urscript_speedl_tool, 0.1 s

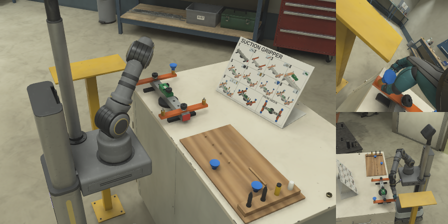R -157 876 1585, -5 100 -2, -38 0 93, 37, tips 12 14 105, 20 64 105, 5 65 106. Base. Camera 1885, 0 57 82, 100 -1 0

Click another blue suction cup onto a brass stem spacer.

speedl(in_tool([0.000, 0.000, -0.054, 0.00, -0.15, 0.00]), a=5)
rq_move(136)
set_thumb([0.000, 0.000, 0.000])
set_index([0.000, 0.000, 0.000])
set_middle([0.000, 0.000, 0.000])
set_base([0.000, 0.000, 0.00])
